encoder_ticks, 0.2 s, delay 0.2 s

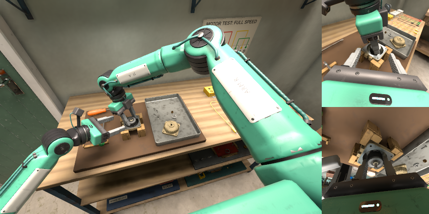R joints 107 0 -123 74 -57 84 16, 584 8 102, -24 -24 -94, 71 -71 0, 41. L joints 25 39 -33 125 60 -47 172, 547 70 137, 49 -79 -36, -85 -53 0, 76. Torso joints 585. Base. Camera 135 -20 582, 71 -19 -68, -26 -97 0
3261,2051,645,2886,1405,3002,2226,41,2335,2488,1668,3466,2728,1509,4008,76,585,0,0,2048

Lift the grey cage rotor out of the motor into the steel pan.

3270,2052,650,2888,1409,3012,2227,31,2335,2488,1668,3467,2727,1508,4008,76,585,0,0,2048
